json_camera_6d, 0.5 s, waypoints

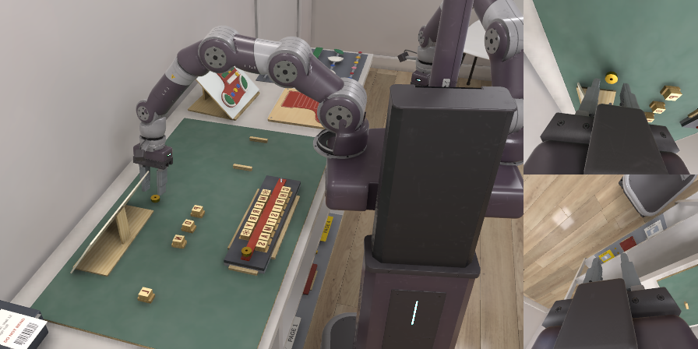R 483 -209 1689, 2 80 60, -64 48 -61, 36. L -297 37 1526, -6 91 41, 93 20 -31, 39. Base. Camera 991, -2 -80 -60
{"right": {"position": [0.483, -0.209, 1.689], "rotation": [0.772, 0.369, -0.518, -0.636, 0.479, -0.606], "gripper": 0.036}, "left": {"position": [-0.297, 0.037, 1.526], "rotation": [0.365, -0.365, 0.857, 0.929, 0.202, -0.310], "gripper": 0.039}, "base": [0.000, 0.000, 0.000]}

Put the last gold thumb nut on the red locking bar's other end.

{"right": {"position": [0.483, -0.209, 1.689], "rotation": [0.781, 0.362, -0.508, -0.624, 0.484, -0.614], "gripper": 0.036}, "left": {"position": [-0.296, 0.059, 1.543], "rotation": [0.365, -0.365, 0.857, 0.929, 0.201, -0.310], "gripper": 0.039}, "base": [0.000, 0.000, 0.000]}
